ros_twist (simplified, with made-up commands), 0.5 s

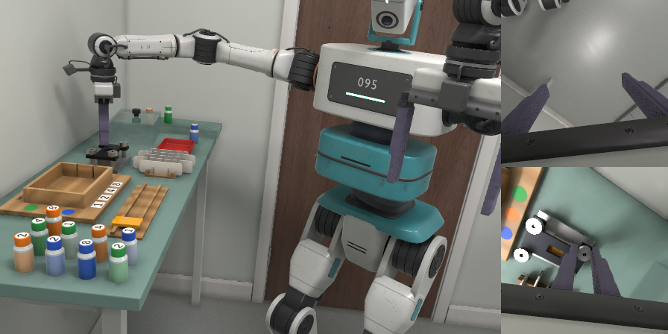R 453 -618 63, 0 0 -100, -48 -88 0, 23. L 445 294 229, 0 0 -100, 0 100 0, 128. Base. Camera 1091 481 457, -71 -61 -34, -67 74 9

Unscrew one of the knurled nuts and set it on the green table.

right_twist: {linear: {x: 0.000, y: -0.001, z: 0.000}, angular: {x: 0.00, y: 0.01, z: 2.19}}
right_gripper: {position: 0.000}
left_twist: {linear: {x: 0.000, y: 0.000, z: 0.000}, angular: {x: 0.00, y: 0.00, z: 0.00}}
left_gripper: {position: 0.128}
cmd_vel: {linear: {x: 0.000, y: 0.000}, angular: {z: 0.000}}
